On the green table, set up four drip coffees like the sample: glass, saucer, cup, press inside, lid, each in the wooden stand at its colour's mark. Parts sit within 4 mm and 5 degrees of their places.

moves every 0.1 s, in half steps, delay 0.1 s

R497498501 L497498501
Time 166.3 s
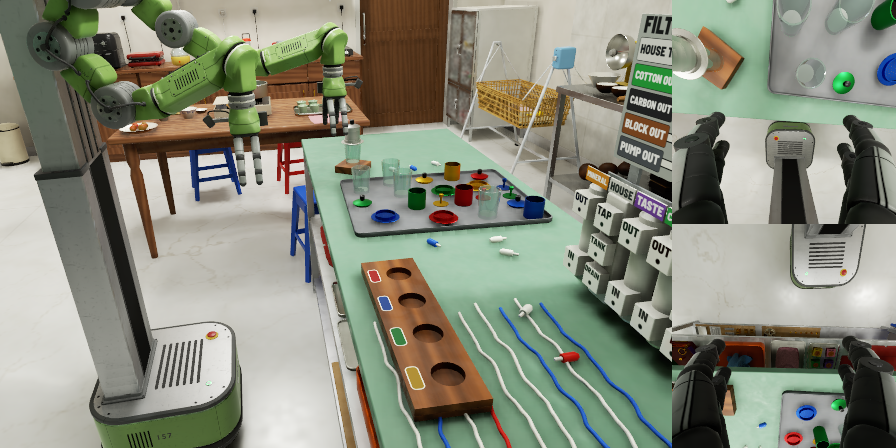C524 R444585531500600500481500598126t518426647i518574647m482574647r482426647e370545539 L494585631500600500519500402126t518574647i518426647m482426647r482574647e417534634

hold
Re506512500 Le500498500
hold
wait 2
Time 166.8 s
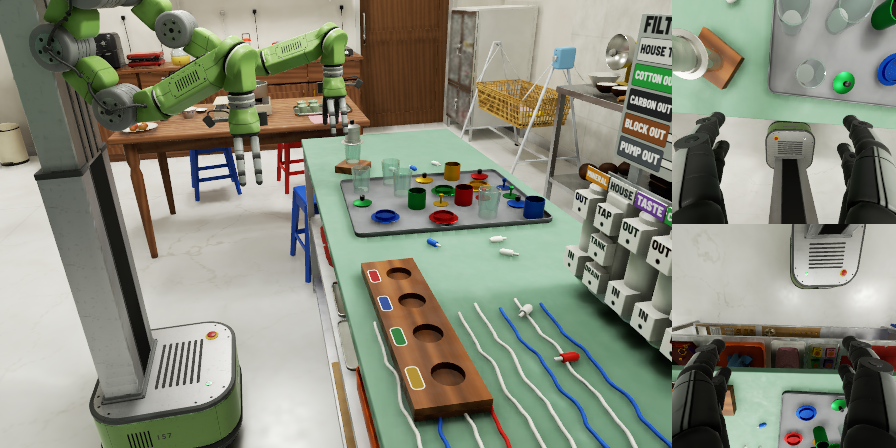C524 R444585531500600500481500598126t518426647i518574647m482574647r482426647e371547539 L494585631500600500519500402126t518574647i518426647m482426647r482574647e417534634

B501500499
B503500494
B506499487
R500500500 B510498479
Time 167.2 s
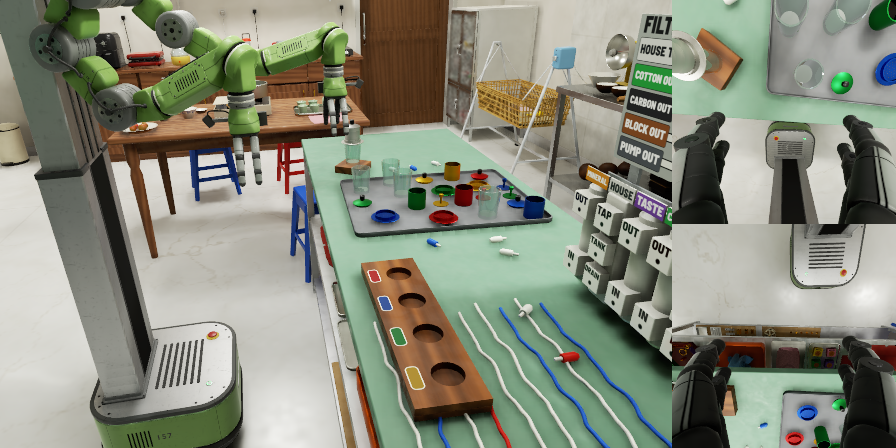C524 R444585530500600500482500598126t518426647i518574647m482574647r482426647e371547539 L495585630500600500518500402126t518574647i518426647m482426647r482574647e418534634

B514497471
B518497463
B521496456
B524496450
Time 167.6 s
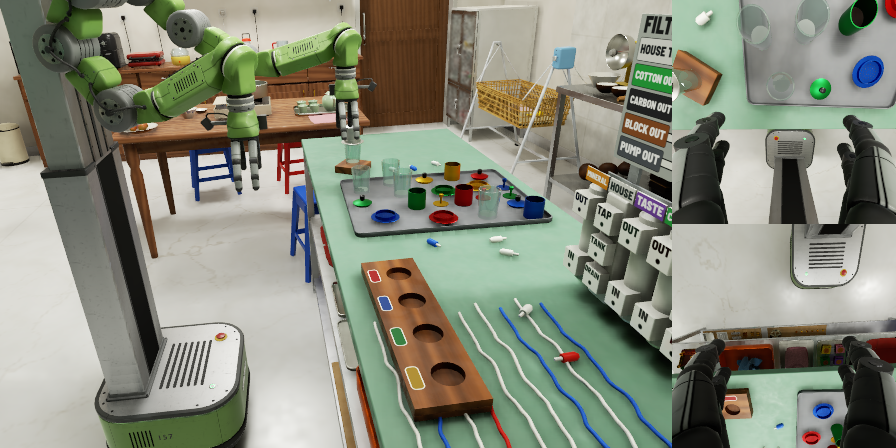C524 R445585521500600500491500600126t518426647i518574647m482574647r482426647e373547537 L505585616500600500509500400126t518574647i518426647m482426647r482574647e427534627

B527495443
B530494437
B533493431
B535493427
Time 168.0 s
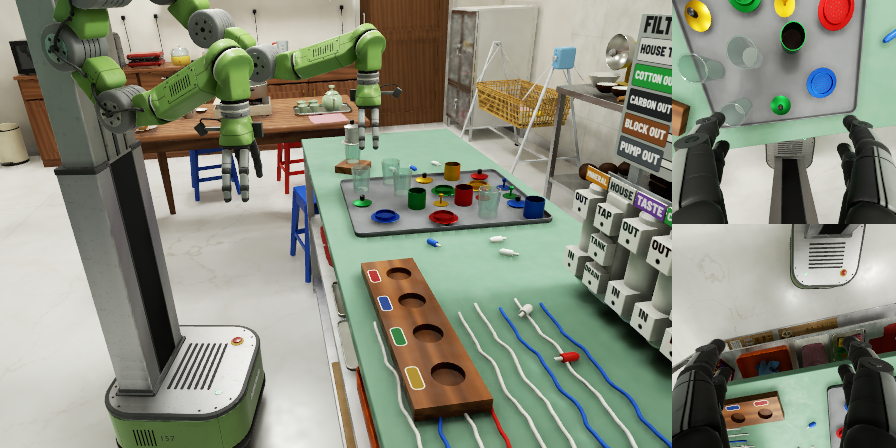C524 R444585504500600500508500600126t518426647i518574647m482574647r482426647e376547532 L519585588500600500492500400126t518574647i518426647m482426647r482574647e444534613

B537492422
B538492419
B539491417
B540491415
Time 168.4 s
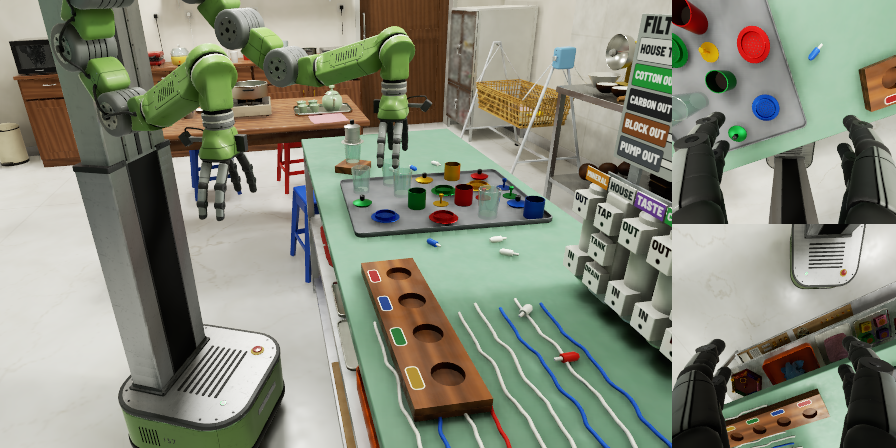C524 R441585485500600500527500596126t518426647i518574647m482574647r482426647e380547525 L531585552500600500473500404126t518574647i518426647m482426647r482574647e464534589

B541491413
B541491413
B541491413
B541491415
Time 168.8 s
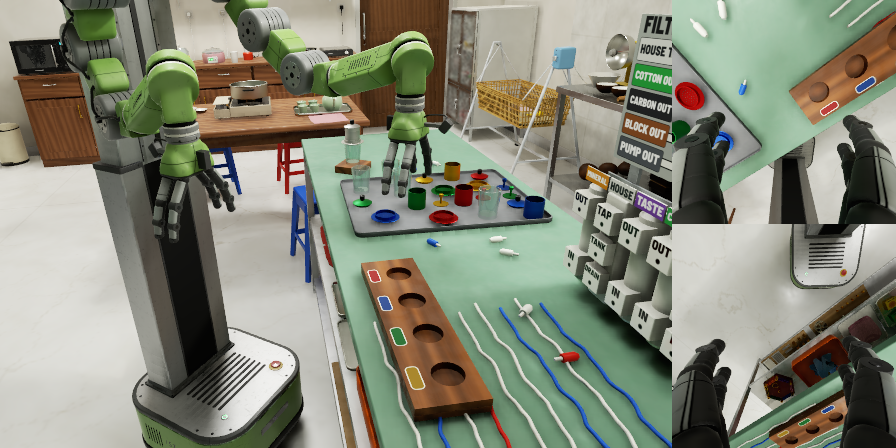C524 R430585462500600500550500586126t518426647i518574647m482574647r482426647e381547517 L534585505500600500450500414126t518574647i518426647m482426647r482574647e478534557

B540491416
B539491418
B537492422
B535493426
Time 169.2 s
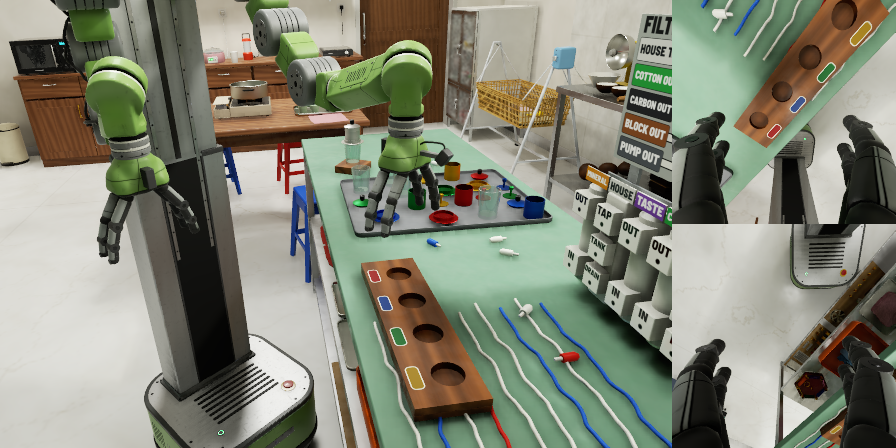C524 R413585441500600500572500570126t518426647i518574647m482574647r482426647e380547508 L525585454500600500428500431126t518574647i518426647m482426647r482574647e485534523

B533493431
B531494436
B528495442
B524495447
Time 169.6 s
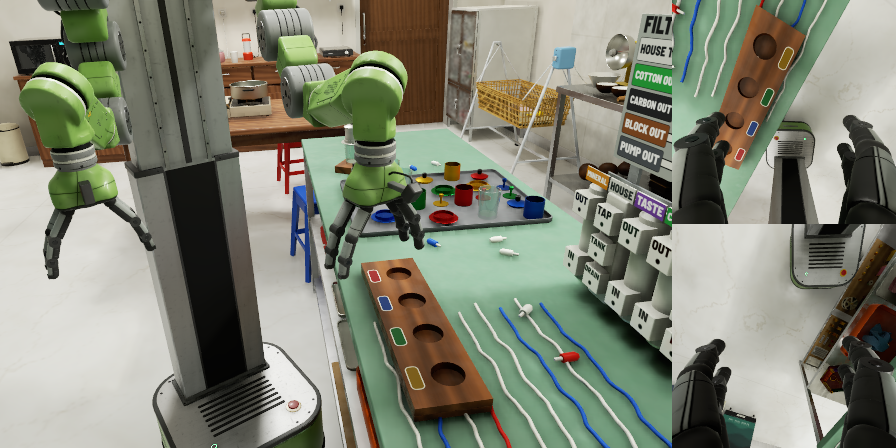C524 R397585429500600500584500554126t518426647i518574647m482574647r482426647e378547501 L509585420500600500416500446126t518574647i518426647m482426647r482574647e484534495

B521496454
B518497462
B515498470
B511498477
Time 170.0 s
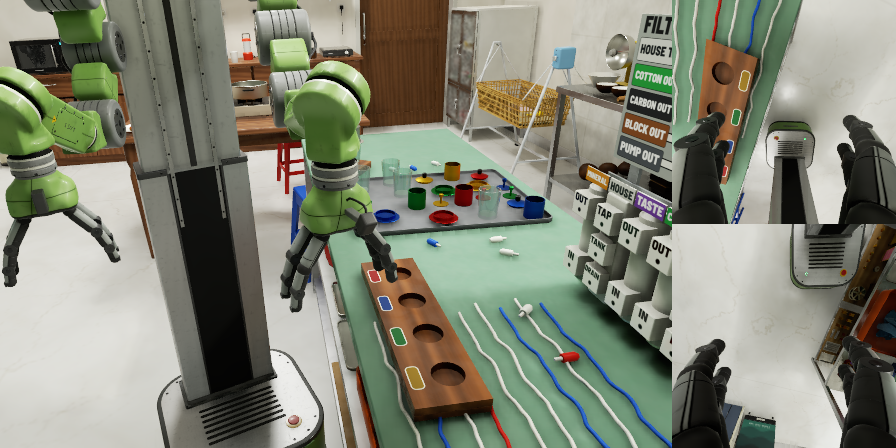C524 R386585423500600500590500543126t518426647i518574647m482574647r482426647e376547497 L496585400500600500410500457126t518574647i518426647m482426647r482574647e480534477

B507499485
B504499493
hold
hold
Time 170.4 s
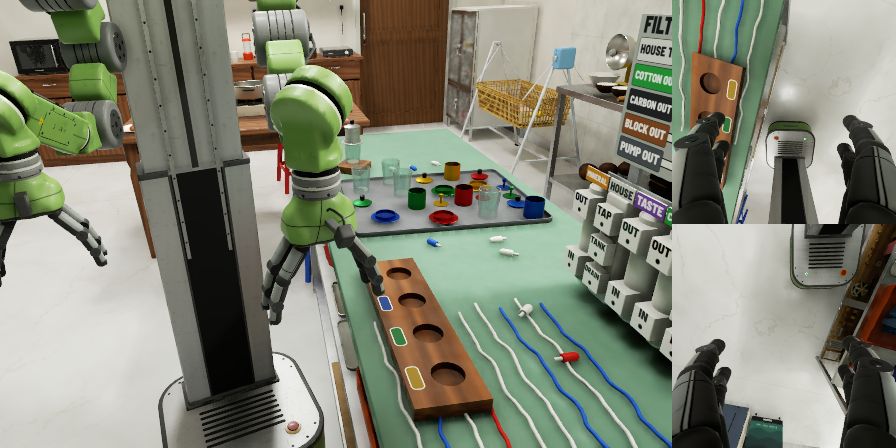C524 R382585422500600500592500540126t518426647i518574647m482574647r482426647e375547495 L491585394500600500408500460126t518574647i518426647m482426647r482574647e478534470

hold
hold
hold
L511500511500496500500t500498500i500502500m500502500r500498500
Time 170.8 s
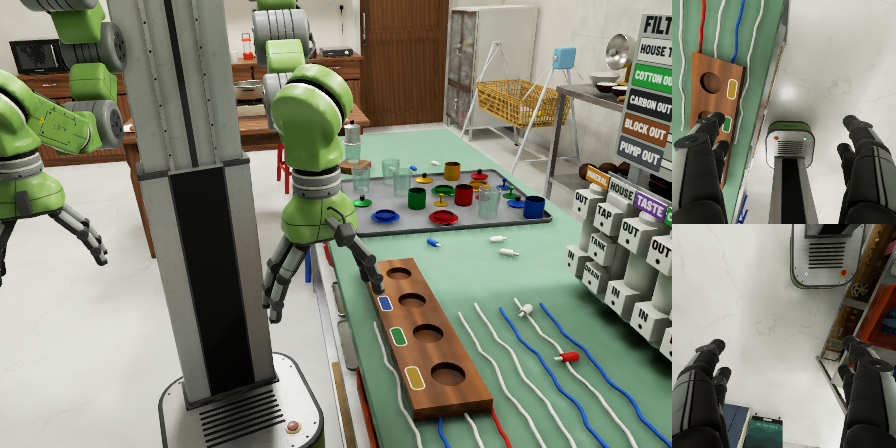C524 R382585422500600500592500540126t518426647i518574647m482574647r482426647e375547495 L491585395500600500408500460126t518574647i518426647m482426647r482574647e478534470

L524502525500490500500t500493500i500507500m500507500r500493500
L545506547498482499500t500488500i500512500m500512500r500488500
L562508565498474499500t500489500i500511500m500511500r500489500
L573508580498470499500t500491500i500511500m500511500r500489500
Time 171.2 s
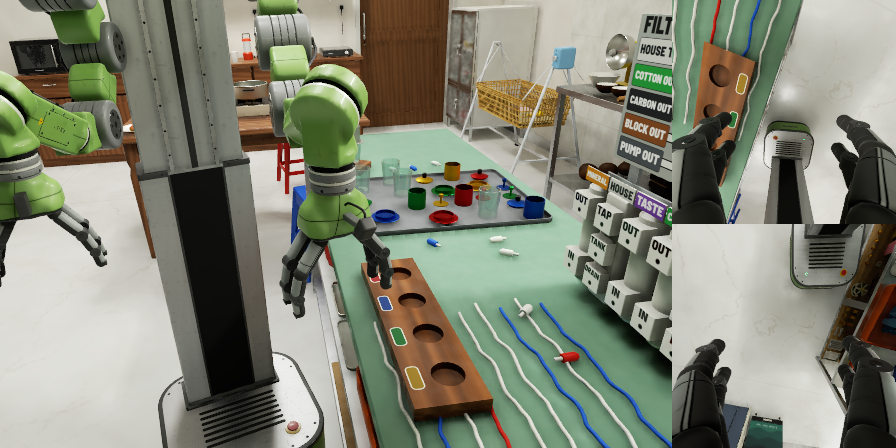C524 R382585422500600500592500540126t518426647i518574647m482574647r482426647e375547495 L498586401500600499412500452112t518564647i518436647m482436647r482564647e480538474

L577510586498466499500t500494500i500511500m500511500r500489500
L575512590499466497500t500495500i500511500m500511500r500489500
L573512591501464498500t500495500i500510500m500510500r500490500
L567510593501464498500t500494500i500504500m500504500r500496500
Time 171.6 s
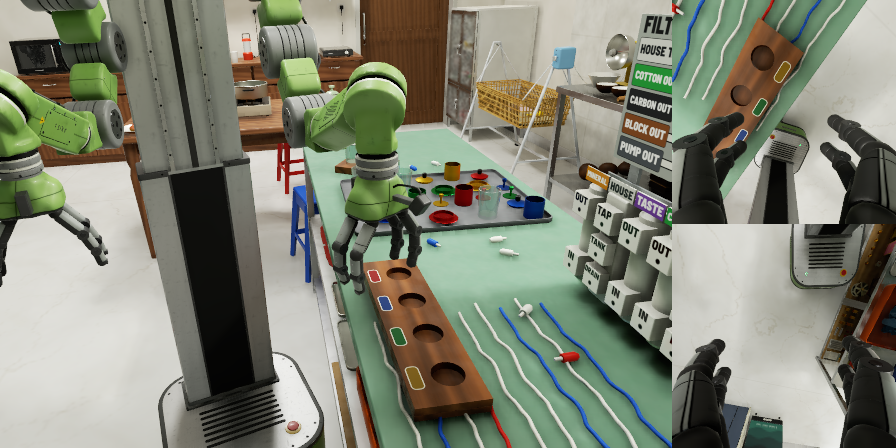C524 R382585422500600500592500540126t518426647i518574647m482574647r482426647e375547495 L512588416501600497424499435093t518556647i518447647m482447647r482553647e484547487

L567510595501462498500t500492500i500504500m500504500r500496500
L563510598501462498500t500499500i500505500m500505500r500495500
L560512601501462498500t500489500i500523498m500523498r500477498
L555512601502462496500t500499500i500501500m500501500r500499500
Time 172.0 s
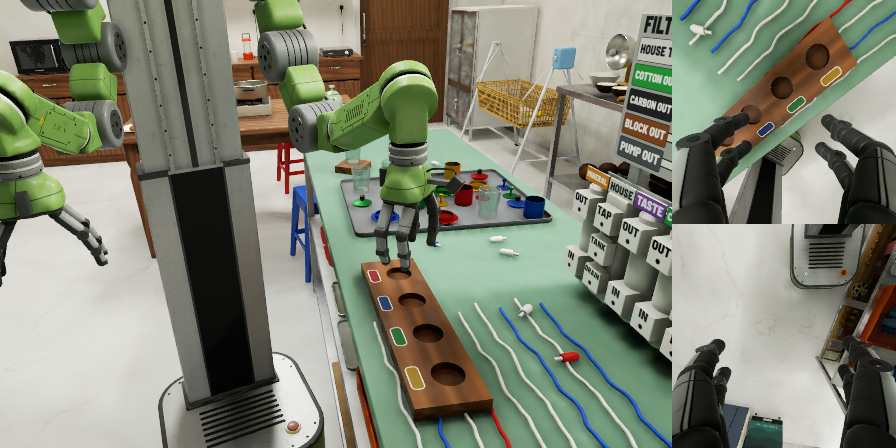C524 R382585422500600500592500540126t518426647i518574647m482574647r482426647e375547495 L527590438503600497447499415079t518550647i518455647m482455647r482545647e487553500

L553512602502460496500t500493500i500505500m500505500r500495500
L550510603501460498500t500502499i500489500m500489500r500511500
L546510604501460498500
L541510599502460496500t500502500
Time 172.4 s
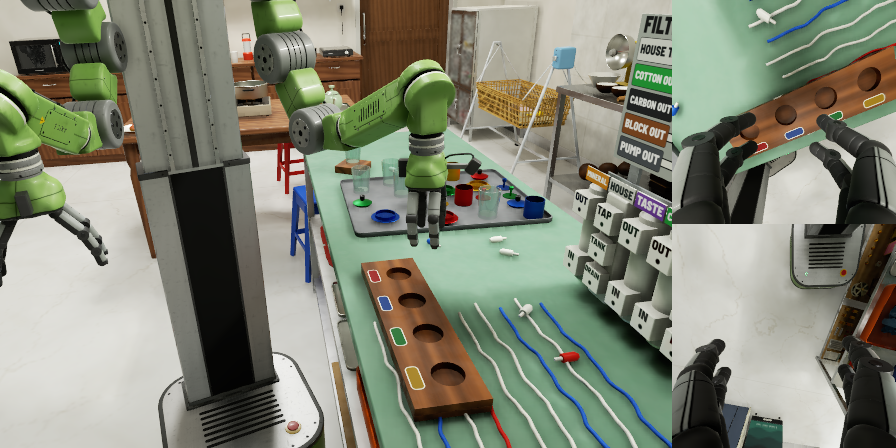C524 R382585422500600500592500540126t518426647i518574647m482574647r482426647e375547495 L537592456505600498469499405067t518544647i518461647m482461647r482539647e486557512

L536510600502460496500r500503500
L535510599502460496500
L531510597501460498500
L526510598503460499500
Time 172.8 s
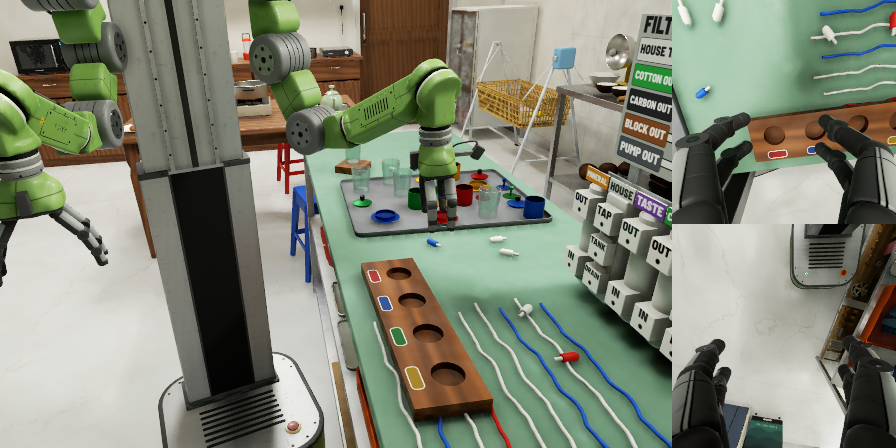C524 R382585422500600500592500540126t518426647i518574647m482574647r482426647e375547495 L546594477507600499498499400075t518546647i518454646m482454646r482546646e484560521

L525508597503460497500
L523508596503460497500
L519508595502460496500
L517508594502462496500
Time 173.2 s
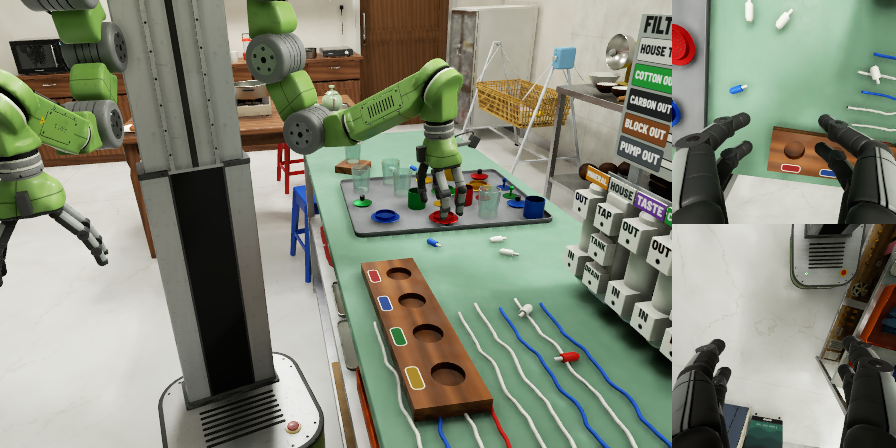C524 R382585422500600500592500540126t518426647i518574647m482574647r482426647e375547495 L552597500508600502530500405075t518546647i518454646m482454646r482546647e481561527

L515508593503462499500
L513510594503460499500
L511508593503460497500
L506508594503460497500
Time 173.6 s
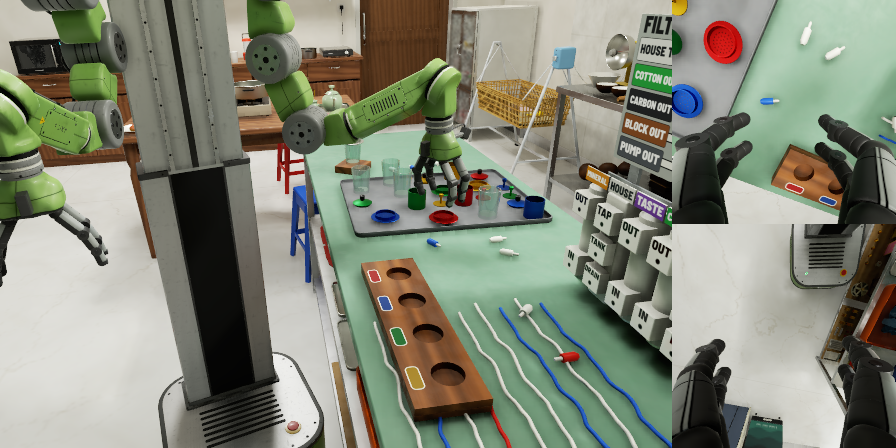C524 R382585422500600500592500540126t518426647i518574647m482574647r482426647e375547495 L555599519508600505556499417075t518546647i518454646m482454646r482546647e479562531

L505508593503460499500
L503508592503460499500
L503508592503460499500
L498508592505460498500
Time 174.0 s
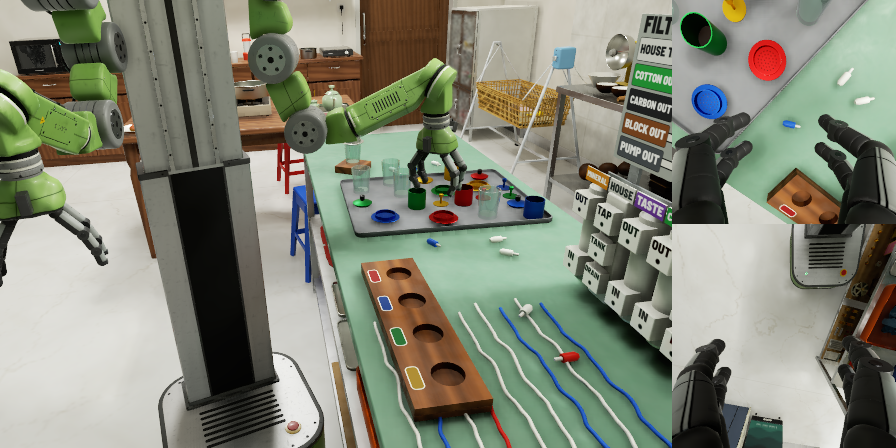C524 R382585422500600500592500540126t518426647i518574647m482574647r482426647e375547495 L556601538507599508577500437075t518546647i518454646m482454646r482546647e479562534

L496508594505462498500
L495508595503462499500
L493508595503460499500
L489508595504460500500
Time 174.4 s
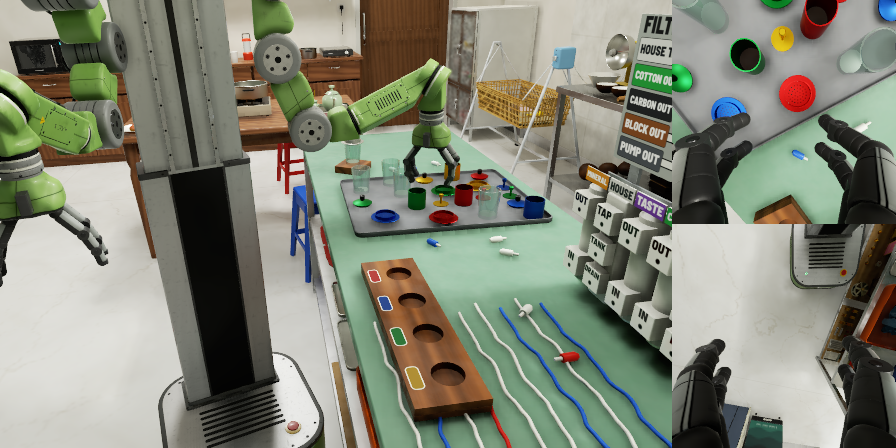C524 R382585422500600500592500540126t518426647i518574647m482574647r482426647e375547495 L556602556505599511591500458075t518546647i518454646m482454646r482546647e480562536

L487510594504460500500
L486510596504460500500
L481510596504460500500
L480508596504462500500
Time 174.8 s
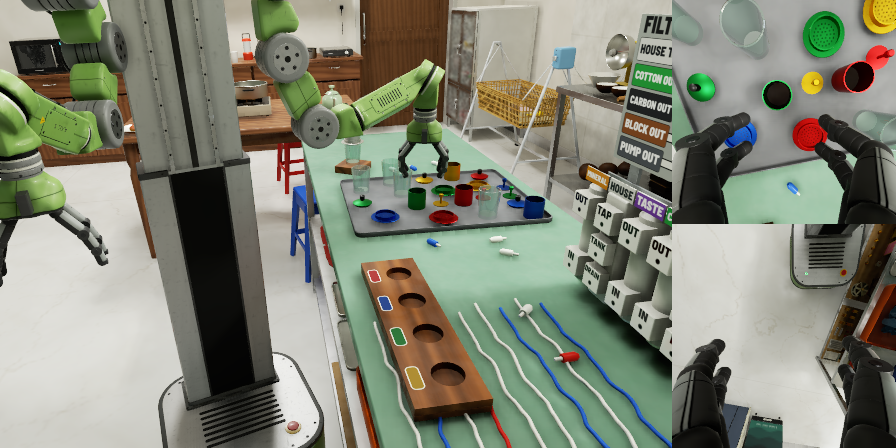C524 R382585422500600500592500540126t518426647i518574647m482574647r482426647e375547495 L553605578501599514599500489075t518546647i518454646m482454646r482546647e483562540

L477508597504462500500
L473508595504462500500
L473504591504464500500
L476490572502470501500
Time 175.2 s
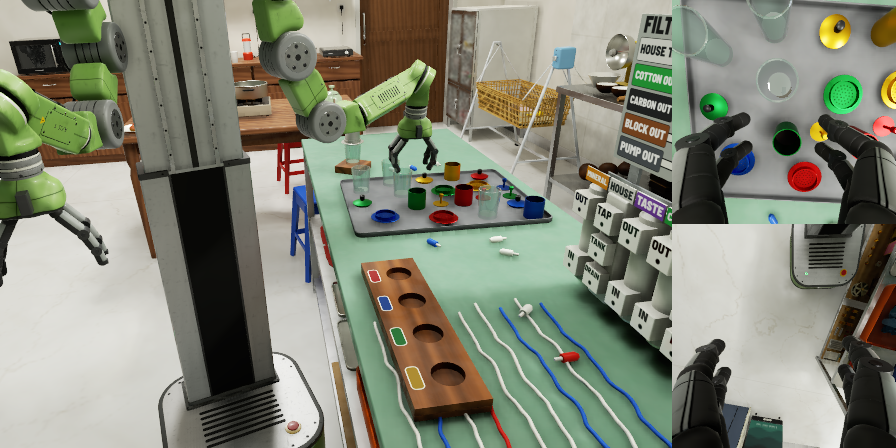C524 R382585422500600500592500540126t518426647i518574647m482574647r482426647e375547495 L548607598497599516599500517075t518546647i518454646m482454646r482546647e486561546

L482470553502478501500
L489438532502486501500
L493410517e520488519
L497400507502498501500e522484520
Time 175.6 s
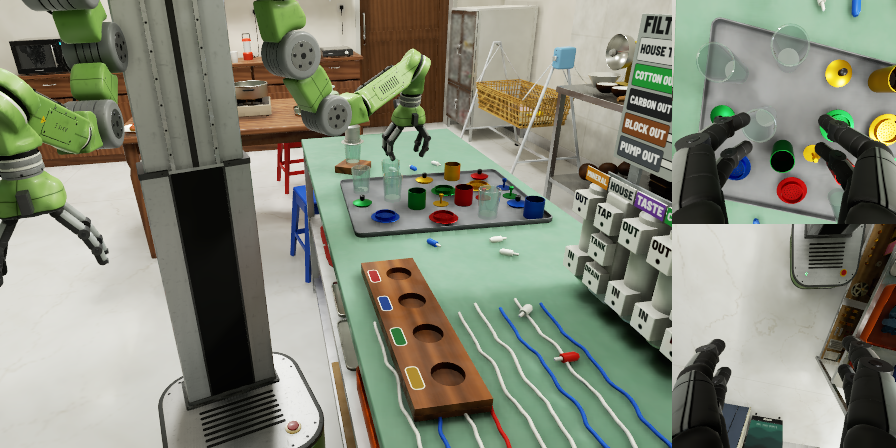C524 R383584422500600500592500540126t518426647i518574647m482574647r482426647e375547495 L545598608495599516595500531075t518546647i518454646m482454646r482546647e490558552

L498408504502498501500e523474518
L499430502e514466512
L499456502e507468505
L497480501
